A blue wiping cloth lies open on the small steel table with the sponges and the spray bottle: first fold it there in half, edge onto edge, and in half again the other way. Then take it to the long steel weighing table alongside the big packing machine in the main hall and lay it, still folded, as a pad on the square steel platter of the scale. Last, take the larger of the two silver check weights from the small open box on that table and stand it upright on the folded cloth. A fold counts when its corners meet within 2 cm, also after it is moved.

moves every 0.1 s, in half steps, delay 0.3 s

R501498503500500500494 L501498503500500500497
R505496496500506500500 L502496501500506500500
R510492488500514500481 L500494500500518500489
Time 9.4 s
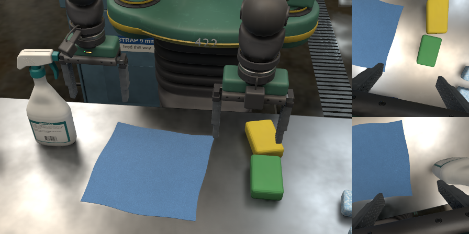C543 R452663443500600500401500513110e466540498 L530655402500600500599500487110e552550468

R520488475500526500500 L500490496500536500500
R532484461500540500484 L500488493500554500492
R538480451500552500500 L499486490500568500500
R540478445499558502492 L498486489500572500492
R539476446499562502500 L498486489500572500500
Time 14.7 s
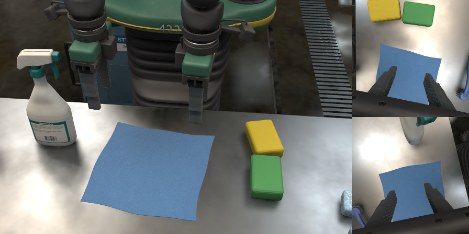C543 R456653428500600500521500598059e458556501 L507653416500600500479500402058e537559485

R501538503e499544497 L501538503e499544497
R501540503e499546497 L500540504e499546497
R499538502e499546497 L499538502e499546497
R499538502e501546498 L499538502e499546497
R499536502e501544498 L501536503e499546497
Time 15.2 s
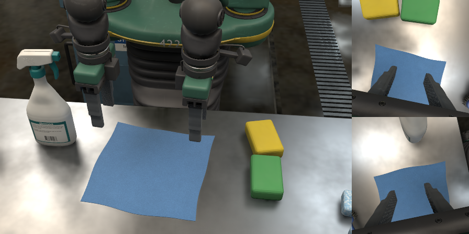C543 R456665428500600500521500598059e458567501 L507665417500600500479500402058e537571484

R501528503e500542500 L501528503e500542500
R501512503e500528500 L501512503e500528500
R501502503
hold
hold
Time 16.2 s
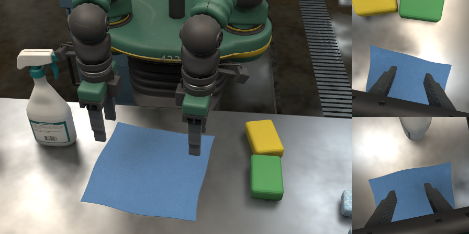C543 R456676428500600500521500598059e459578501 L507675417500600500479500402058e537581484

R499578502 L500578500
R501568503 L501568503
R499548502 L501548503
R499530502500500500492 L501530503498500499493
R501512503 L501514503
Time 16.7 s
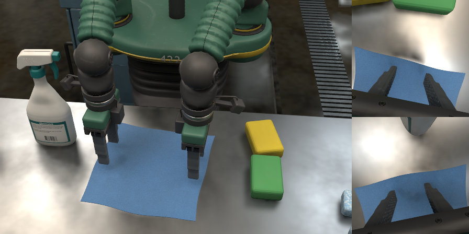C543 R455696427500600500521500598059e460584493 L507696416500600501479501402058e535588477

R503502502498500499482 L501502503500500500481
L503504502
R504502500500500500490 L504504498500500500490
R506502499500500500490 L506504499500500500490
R506502499500500500490 L504504500500500500490
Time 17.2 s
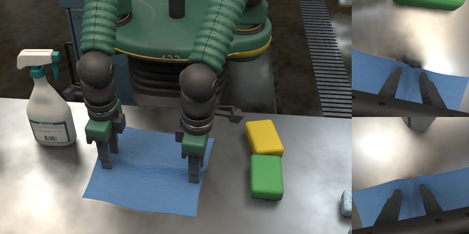C543 R456700427500600500521500598039e460586491 L507700416500600500479500402038e535589476

R504502500500500500490 L504504500500500500490
R504502500500500500490 L506504499500500500491
R504502500501500498491 L507504500500500500491
R506502499501500498495 L507504500500500500495
R504502500500500500495 L507504500500500500495
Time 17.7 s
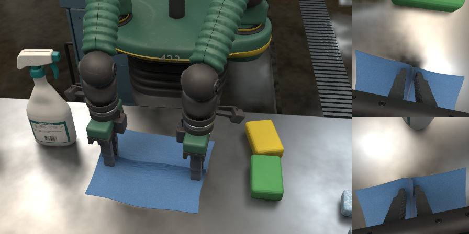C543 R456700427500600499521501598009e461586491 L507700416500600500479500402010e535589476

R504502500500500500495
R504502500500500500495
hold
hold
hold
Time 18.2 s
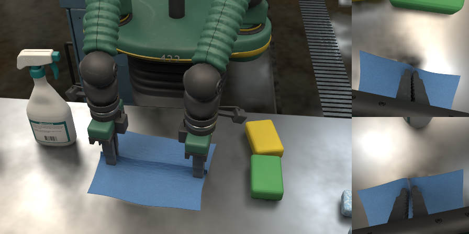C543 R457700427500600500521501598005e461586491 L508700416500600499479499402003e536589476

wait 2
R503476492 L505478496501498498500
R503450483500498500500 L506452490501496498500
R502424475500494500500 L503424483500496500500
R501408472500494500500 L505408482500494500500
R502406463500494500500 L506404475500492500500
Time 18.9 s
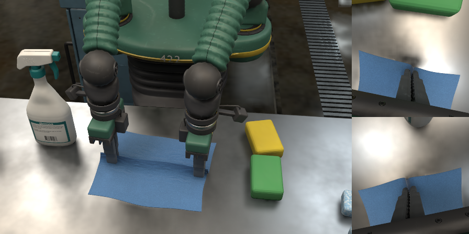C543 R457695425500600500520500598003e461585492 L509696414500600500480500402003e536588477

R503412454500492500500 L509412468500492500500
R506418449500492500500 L508418465500492500500
R506428457497492501500 L508428472497492501500
R507458497489494502500 L508458505487494501500
R507494542480498502500 L509492546480498502500
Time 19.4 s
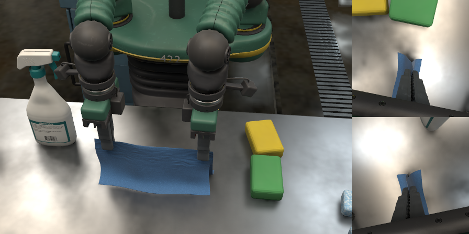C543 R458673414500600500514500599003e459586491 L510673407500600500487500401003e537586479

R509524572476500501500 L510524575477500502500
R508544581477500502500 L508544581477500502500
R507558575479500503500 L508558574480500502500
R505566567482500503500e489472552 L507566568480500502500
R505564563482500503500e489480536 L505564563483500501500
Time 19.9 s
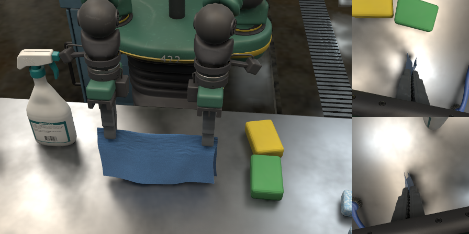C543 R461673423498599483511517598003e460575506 L513673417498599483489483402003e540574495

R506558558485500502500e495488523 L506560558485500502500
R506554551487498501500e499496509 L506556551487500501500
R503550540490500501500e502502497 L505550541490500501500
R502530523e500502493 L501530524
R501510510e494502494
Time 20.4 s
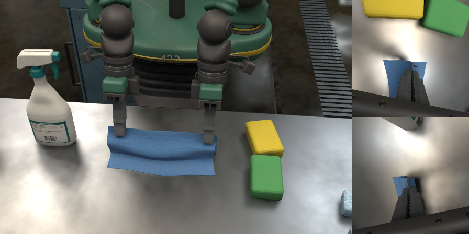C543 R462690439496595468510532594003e458570516 L515690433497595468490468406003e538569505

R500504507e493502496 L500502504500500500500
R500512514499498502500e500502496 L500510514
R501518522500500500515 L502518523500500500515
R502510520510500499500 L503510521508500498500
R501500517520500498530 L503500518518500497532
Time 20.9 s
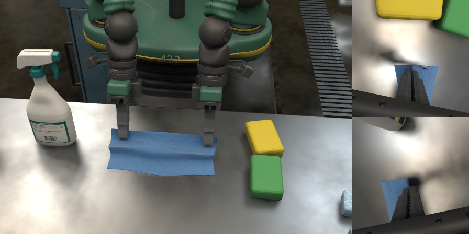C543 R463695443496594466510534593003e458570515 L515695437496594466490466407003e536569505

R501496517525500497500 L502496515525500497500
R502498523528500497521 L502498520530500498521
R503500528534500495500 L502502530534500498500
R505504534533500497506 L504504535533500497505
R504506538523500498500 L503506537523500498500
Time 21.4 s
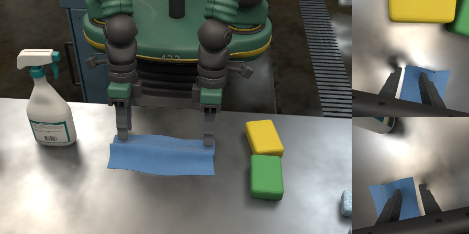C543 R463697448498598482511518598051e454571511 L516697442498598482489482402051e539571501

R505506541511500498500 L503506540513500499500
R506502544 L503502544
R503492540 L503490540
R502466530 L502466530
R501442510 L501442510
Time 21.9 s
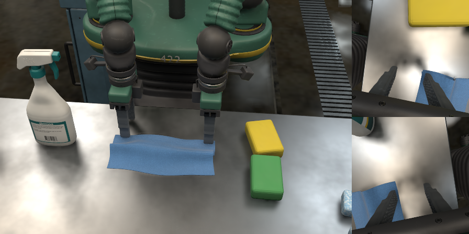C543 R464699457500600500511500599057e453572509 L517699451500600500489500401056e540572498

R497430482502500501500 L497432482
R494432456 L496432455
R493438432 L493436432
R491444424 L493444425
R491452433 L493454432
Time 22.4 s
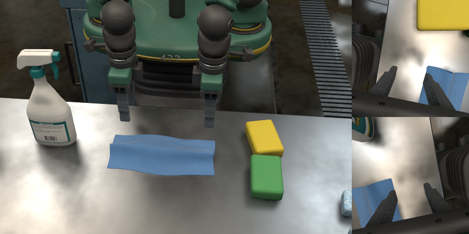C543 R464685456500600499511501599057e451569517 L516685450500600500489500401056e542568506

R493464451 L496464450
R496480476 L499480476
R499492494 L499492494
hold
hold
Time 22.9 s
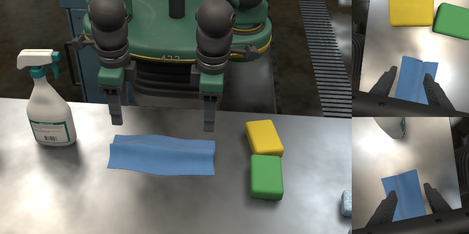C543 R462675441500600500511500599057e451571510 L515675435500600501489501401056e542571500

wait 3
L499496502
hold
L499498502
hold
hold
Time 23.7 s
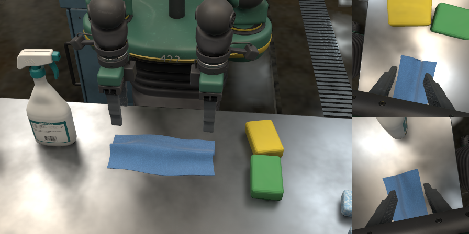C543 R462675441500600500511500599057e451571510 L514675435500600500489500401056e542571500

L500500500500500504500
L501504498501500513505
L500512496504500524500
L501520491504500535508
L500526488504500543500
L501526487504500545504
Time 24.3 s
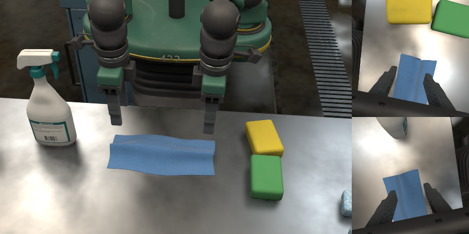C543 R462675441500600500511500599057e451571510 L514677435491600502489501401061e544571499

L501524487504500545500
L501520487503498544500
L501516491503498537500
L502510494500500526500
L499504497500500514500
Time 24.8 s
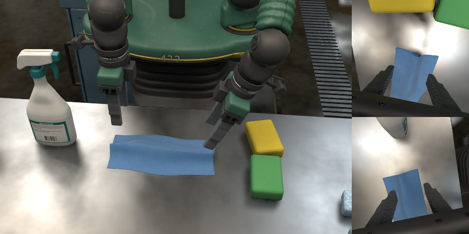C543 R462675441500600500511500599057e451571511 L515684431454589506489501401069e559578490

hold
hold
hold
hold
hold
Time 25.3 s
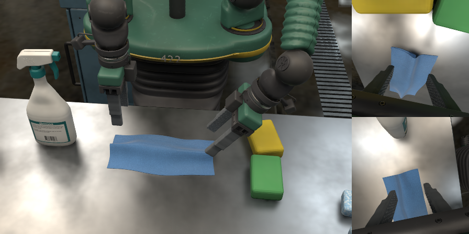C543 R463675441500600500511500599057e451571511 L515686429443582506489500401069e565582487

L498496503
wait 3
R497514482501500498497 L495506490499500483495
R496534462 L492514476497500463488
R492550445503500499495 L486520463497502448500
R491554440500500500495 L485520457496502443492
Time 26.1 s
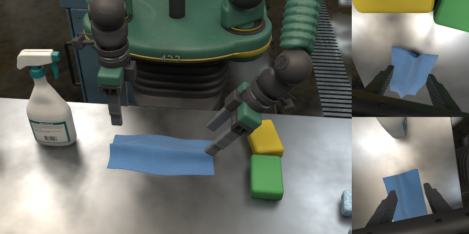C543 R463676440500600500511500599056e451572509 L515686429447584506490500401064e563582487

R492556438500500500500 L485520457495500440500
R495554445 L489518462495500445500
R499550468 L492526479496500462500
R500546493498500499500 L497536498496500481500
R502536508 L501534510
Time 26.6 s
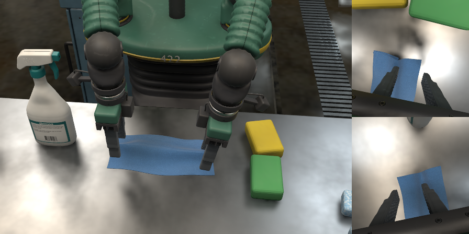C543 R461690424500600503511497599049e453584491 L512692418491600504489503401049e540584480

R504526512498500499497 L503526514499500497496
R504514509 L502516511
R502506508500498500489 L500506507500500500488
R501504510 L502504508
R501504510502500501491 L501504510500500500490
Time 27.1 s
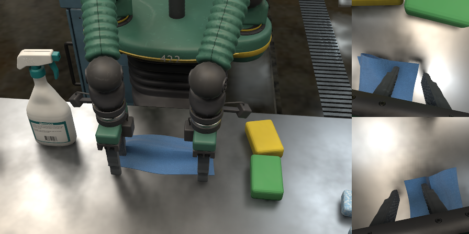C543 R461700424501600502511498599046e453588488 L511700419500600503490503401045e535587478

R501504513 L501504513
R501504510503500499490 L501504510503500499490
R500502512 L501504513504500500490
R500504512503500499490 L500504512503500499493
R501504513 L501504513503500499500
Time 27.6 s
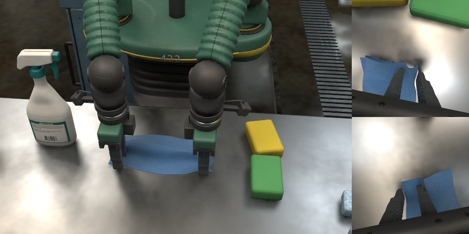C543 R461700427500600504511496599019e453587488 L512700421501600503490504401017e535587478

R500504514504500500494 L501504513503500499495
R500504514504500500494 L501504513503500499495
R501506513 L502504511503500499500
R501504510 L501504510
R499504509502500501495 L501504510502500501500
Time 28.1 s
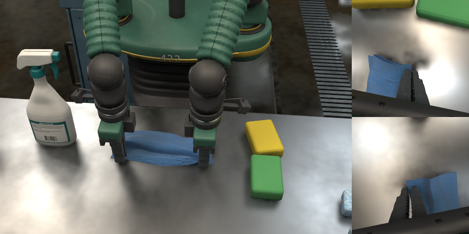C543 R462700429501600506511494599002e453587489 L512700424501600505490506401003e535586479

hold
hold
hold
R499502502493500500500
R498500499486500500500
R497500486485500502500
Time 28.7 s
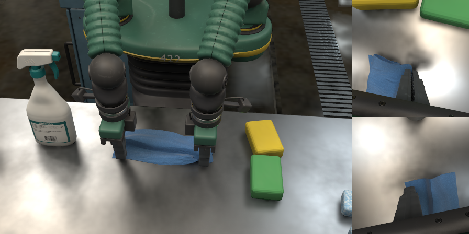C543 R462700430500600506511494599000e453586489 L512700425501600506490506401003e536586479

R497500472489500502500
R495500459
R496500455
R494500454
R493500458
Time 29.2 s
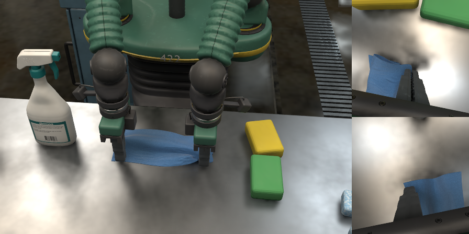C543 R461700426499600497510503599000e454585490 L512700425501600506490506401003e536586479

R494494472501500498500
R496484488503500499519
R500470504503500499500e491496504
R502460515503500499540e491484514
R502458523503500499527e494478520
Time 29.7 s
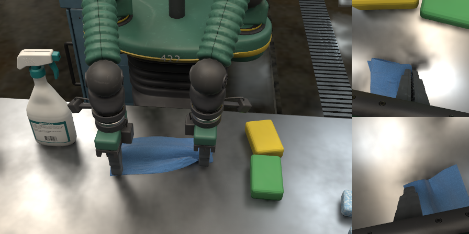C543 R460699417500600498510502599000e453591485 L512700425501600507490507401003e536586479

R503462525502500501530
R502468523
R503474518
R500486512
R500494504
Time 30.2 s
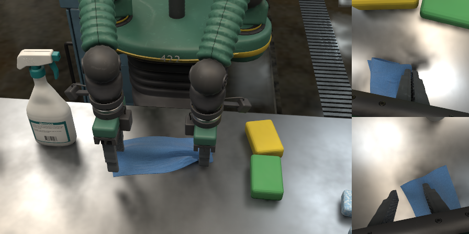C543 R461690421500600500510500599063e452585491 L512700425501600507490507401003e536586479

hold
hold
hold
R506508499500490500494
R508518498500478500488
R511526498500470500500
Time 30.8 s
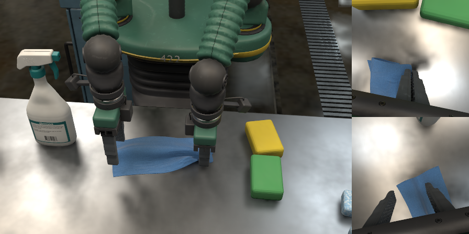C543 R461687423500600500510500599063e452583492 L512700425501600507490507401003e536586479

R513530499500468500500
R509530501500476500500
R505526503498486499500
R501526506
R500524504500498500497
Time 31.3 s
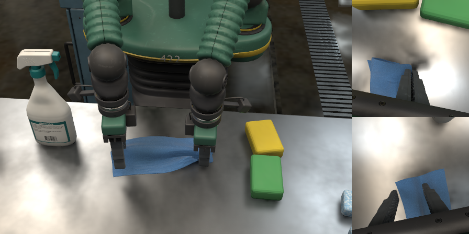C543 R463694422500600500489500599051e452587489 L512700425501600507490507401003e536586479

R499518502
R499510502500500500491
R501506503
R502506501500500500490
R503506502
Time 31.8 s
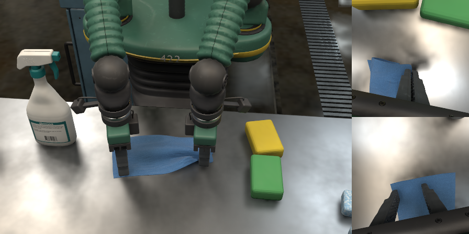C543 R464700423500600500484500599041e452588487 L512700425501600507490507401003e536586479

R503506502500500500490
R504506500
R503506502500500500490
R503506502
R503506502500502500494
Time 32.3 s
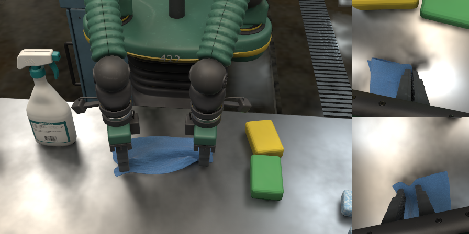C543 R464700423500600500484500599021e452588487 L512700425501600506490506401002e536586479

R505506503
R505506503500500500500
hold
R505506503
hold
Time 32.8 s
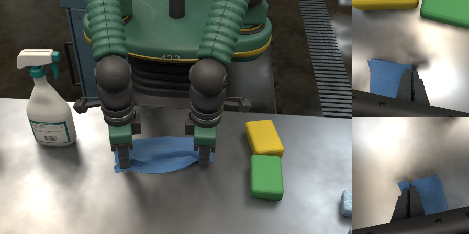C543 R465700423500600500485500599004e453588488 L512700425501600506490507401003e536586479

hold
hold
R500498504501504498500 L500494500
R498490506501508498500 L499484497
R495474508500514500500 L499466494496500500500
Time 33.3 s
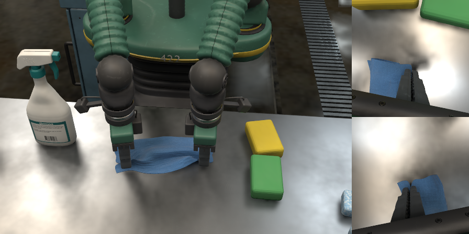C543 R465700423500600500484500599004e453588488 L512700425501600506490507401003e536586479

R493460512500520500500 L499450494493500500500
R490450515500524500500 L499440494493500500500
R489448514500524500500 L499436494494500501500
R491446514500520500500 L499436494494500501500
R493444515500516500500 L501434498
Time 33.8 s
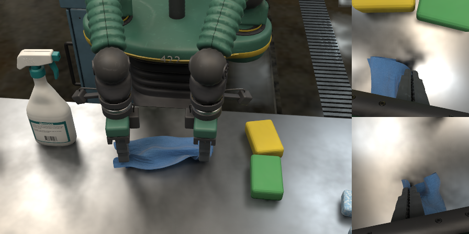C543 R464693425500600500499500600003e453584492 L512691423501600503490503401002e536582484

R496436514 L501430506
R498432515500504500500 L500426512
R500430514 L500426514500500500500
R501430513 L501426513
R501428510502500501500 L501426510
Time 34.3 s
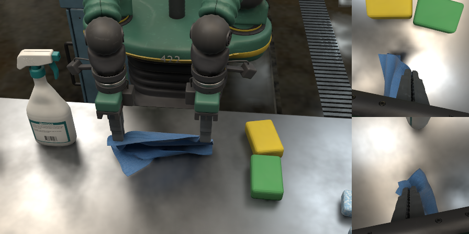C543 R462677428500600499511501599003e452577500 L512673423500600500490500401002e538576492

R501428510 L502426508
R500428507 L500426507
R500426504 L500426504
R501428503 L499428502
R502434501 L499434502
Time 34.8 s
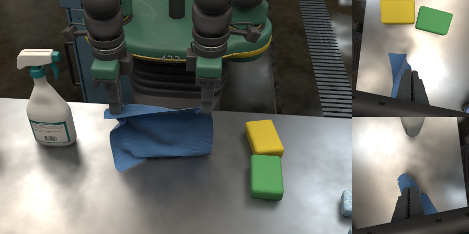C543 R463659431500600500511500599003e452573507 L512654425500600500490500401002e539572498

R500450500 L499450502
R499466502 L501466503
R499482502 L501482503
hold
hold
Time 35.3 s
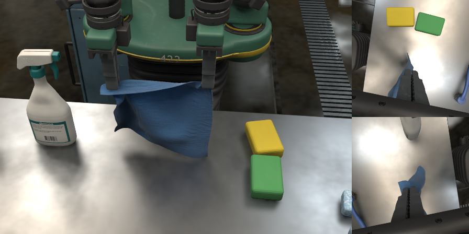C543 R463644431500600500511500599003e452572508 L512639426500600500490500401002e539571499

hold
R501498503
hold
hold
hold
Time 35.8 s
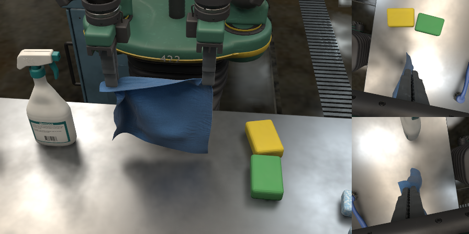C543 R463643431500600500511500599003e452572508 L512639425500600500490500401002e539572499

hold
hold
hold
hold
hold
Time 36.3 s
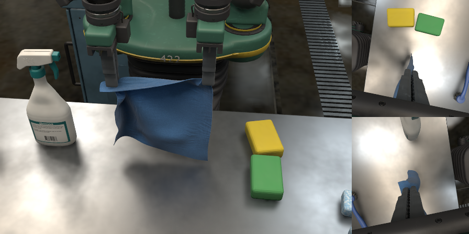C543 R463643431500600500511500599003e452572508 L512639425500600500490500401002e539572499

hold
hold
hold
hold
hold
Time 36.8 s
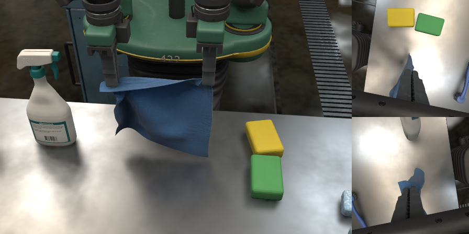C543 R463643431500600500511500599003e452572508 L512639425500600500490500401002e539572499

hold
hold
hold
hold
hold
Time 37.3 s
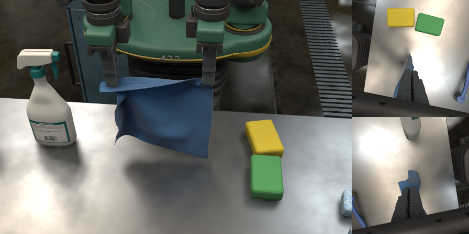C543 R463643431500600500511500599003e452572508 L512639425500600500490500401002e539572499

hold
R502496515 L502496515
R503496533 L503496533
R504494557 L505494555
R506492577 L507492575
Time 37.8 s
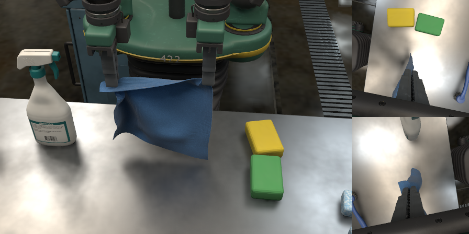C543 R463643431500600500511500599003e452572509 L512639426500600500490500401002e539571500

R508490588 L508490588
R509492591 L508490592
R508492588 L508492588
R508494581 L507494578
R505496560 L506496558
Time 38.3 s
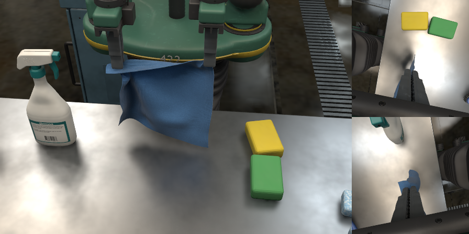C543 R465642450500600499511501599003e450565527 L514638445500600500490500401002e541565519

R504498535 L504498538
R501502513 L503502514
R499504497 L499504497
R499508487 L499508487
R499512483 L499512483
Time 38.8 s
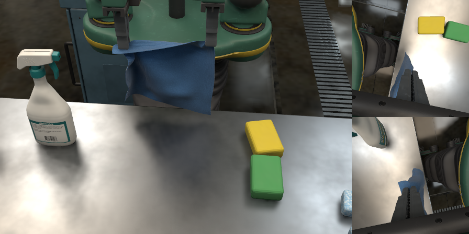C543 R466642463500600500511500599003e448564539 L515637458500600500490500401002e542564531

R499520476 L499520476
R497528467 L497528467
R496534462 L496534462
R495536459 L495536459
R494538456500500500500 L496540457
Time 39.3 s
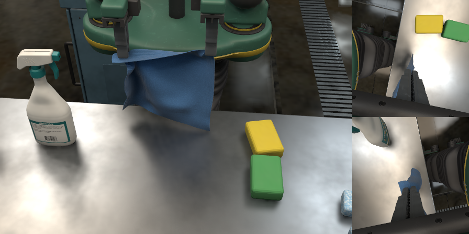C543 R466647457500600500511500599003e449564532 L515642452500600501490501401002e542564524

R494540456 L496542455500500500500
R496544457503500499500 L494544454503500499500
R496544455503500499500 L495546452503500499500
R496544455503500499500 L495548452503500499500
R496544455503500499500 L495548452503500499500
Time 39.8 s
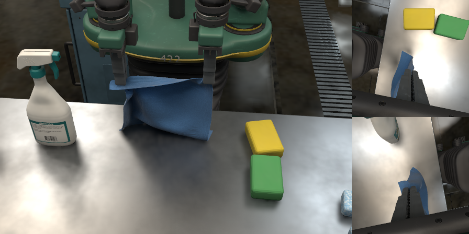C543 R464659446500600502511498599003e451568518 L513654440500600502490502401002e540567510

R494544456503500499500 L497548453503500499500
R494544456504500500500 L497548453504500500500
R495544459506500499500 L494548454504500500500
R495542459506500499500 L494548454504500500500
R495542459506500499500 L496548455506500499500
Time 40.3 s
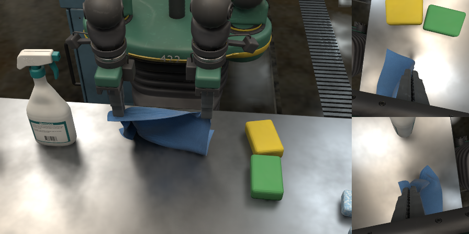C543 R463671433500600507511493599003e452576502 L512668427501600507490507401002e538576492

R496542462506500499500 L496548455506500499500
R496540462506500499500 L494546456504500500500
R496538465 L495544459504500500500
R498532470 L496538462
R497526475500500500500 L497534467
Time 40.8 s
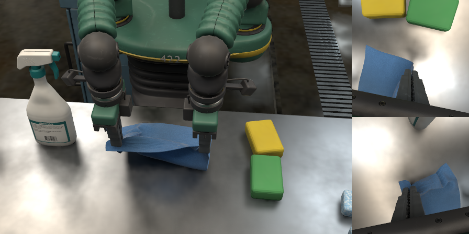C543 R462683422501599513511487599003e453589487 L511681414501599513490513401002e535590476

R497518482 L498522477
R499512490 L499514487
R499504497 L499504494
hold
L501496503
